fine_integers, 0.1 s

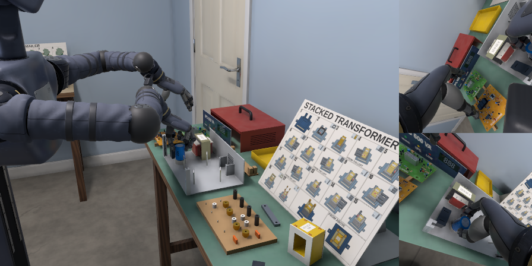R 493 150 890, 0 0 -100, 99 17 0, 27, tips 15 24 124, 24 65 126, 6 66 125, -10 43 56, -22 42 51. L 480 329 975, 1 29 -96, -100 0 -1, 96, tips 15 12 123, 21 -106 124, 4 -106 125, -13 -107 122, -28 -104 102. Base. Camera 477 -1007 1397, 7 93 -37, 100 -8 -2
49259,14961,88964,-20283,-23970,8,2690,1518,2388,12440,2405,6549,12583,582,6606,12519,-990,4313,5618,-2176,4183,5112,48019,32932,97524,-20595,20605,3015,9600,1510,1202,12308,2106,-10567,12423,400,-10621,12529,-1251,-10689,12155,-2812,-10439,10221,0,0,0

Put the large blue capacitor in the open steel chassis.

49258,14963,88530,-20285,-23973,-10,1237,1776,4575,11837,2203,5264,12196,555,5624,12116,-1012,4260,5572,-2112,4098,5174,48021,32923,97508,-20597,20605,3022,9600,1510,1201,12308,2106,-10567,12423,400,-10621,12529,-1251,-10689,12155,-2812,-10439,10221,1,0,2
